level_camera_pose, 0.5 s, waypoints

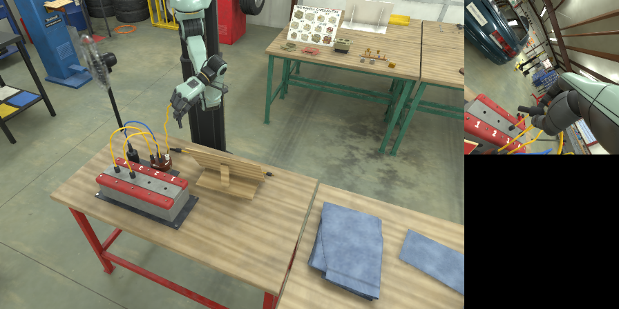R -240 761 1088, -53 83 -15, -45 -43 -78, 9, tips 22 35 148, 22 71 150, 8 54 75, -14 52 68. Base. Camera 1186, -1 67 74, 100 2 0
R440690522447583485455457422009t500500500i500500500m500500500r500500500 B500500500

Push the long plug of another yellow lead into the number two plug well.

R421710502442581503455471416000t503535486i505466484
